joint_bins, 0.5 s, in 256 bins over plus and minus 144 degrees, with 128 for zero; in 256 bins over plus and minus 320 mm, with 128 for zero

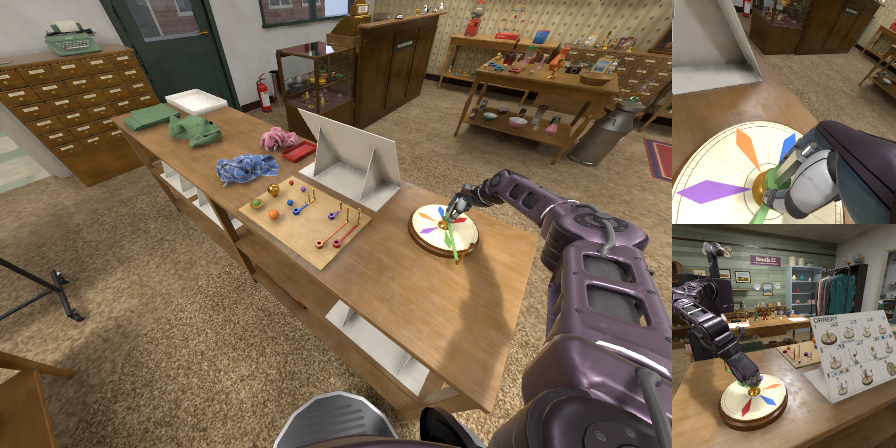R joints 77 57 -98 41 116 -45 1, 573 -467 75, -7 33 -94, 93 -32 -18, 14, tips 12 21 105, 13 57 105, 6 38 52, -8 36 47, -18 35 43. Torso joints 689. Base. Head -10 47. Camera 129 -17 590, 67 -12 -73, -17 -98 0

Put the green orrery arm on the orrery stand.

128 128 128 128 128 128 128 85 128 124 128 128 131 128 128 127 132 128 127 130 128 127 130 128 128 128 128 128 128
